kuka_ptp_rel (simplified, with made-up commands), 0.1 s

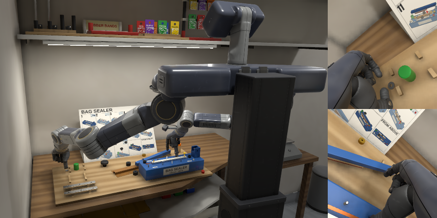R joints 12 56 -84 82 24 -74 64, 521 34 81, -3 -1 -100, 99 14 -3, 64, tips 14 -7 124, 15 100 125, 6 44 75, -10 40 66, -21 39 59. L joints 63 62 -73 36 77 -43 -28, 571 571 34, 0 0 -100, -99 -14 0, 12, tips 17 -28 106, 17 -66 108, 6 -44 74, -10 -41 66, -22 -39 59. Torso joints 647. Base. Camera -736 491 657, 92 -30 -25, -30 -95 3

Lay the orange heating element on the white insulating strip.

R: PTP_REL {A1 -1.01, A2 0.10, A3 0.31, A4 -0.59, A5 -0.04, A6 -0.13, A7 0.35}
R: GRIP(64.0)
